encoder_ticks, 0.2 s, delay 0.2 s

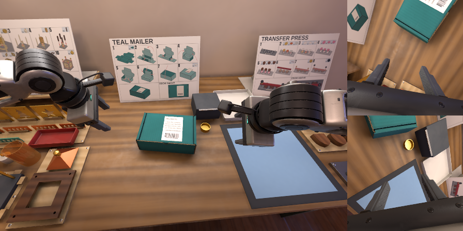R joints 77 56 -86 139 52 -88 -5, 384 -178 996, 47 -2 -88, 88 -4 47, 69. L joints 69 68 -70 129 70 -80 -14, 400 233 1003, 32 -10 -94, -92 -28 -28, 66. Torso joints 465. Base. Head 3 48. Camera 118 5 1336, 67 3 -74, 5 -100 0
2921,2685,1073,3625,2643,1043,1987,69,2828,2822,1249,3521,2849,1132,1887,66,465,0,0,2048,2082,2594

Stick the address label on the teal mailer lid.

2921,2684,1073,3625,2643,1041,1988,69,2820,2863,1258,3533,2851,1155,1882,70,465,0,0,2048,2083,2593
